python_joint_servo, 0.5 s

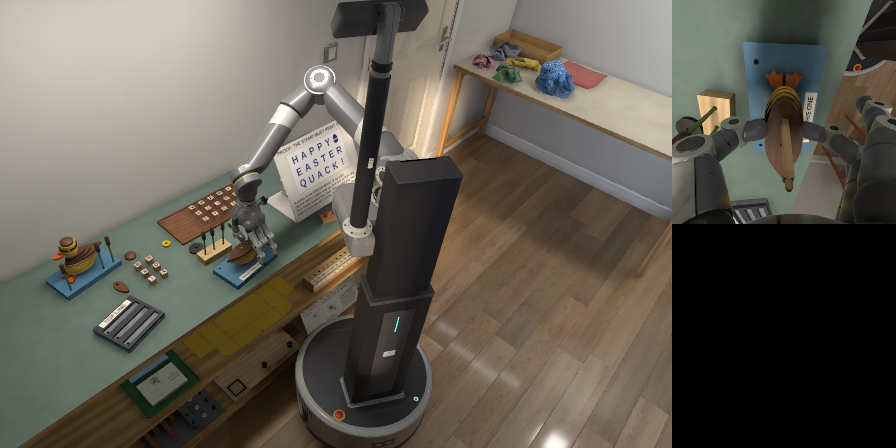R joints -24 67 62 116 -94 64 -107, 182 458 916, -4 1 -100, -78 -63 3, 36, tips 0 -30 159, 30 95 176, 0 29 161, -30 95 176. Torso joints 886. Base. Camera -1124 596 2202, 70 -24 -67, -26 -96 8
arm.servo_j([-0.411, 1.175, 1.086, 2.022, -1.644, 1.109, -1.864])
arm.gripper.move(0.036)
arm.move_thumb(0.000, -0.030, 0.159)
arm.move_index(0.030, 0.095, 0.176)
arm.move_middle(0.000, 0.029, 0.161)
arm.move_ring(-0.030, 0.095, 0.176)
torso.move(0.886)
base.move(0.000, 0.000, 0.000)

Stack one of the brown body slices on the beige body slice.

arm.gripper.move(0.039)
arm.move_thumb(0.000, -0.033, 0.159)
arm.move_middle(0.000, 0.031, 0.161)
arm.move_ring(-0.030, 0.094, 0.176)
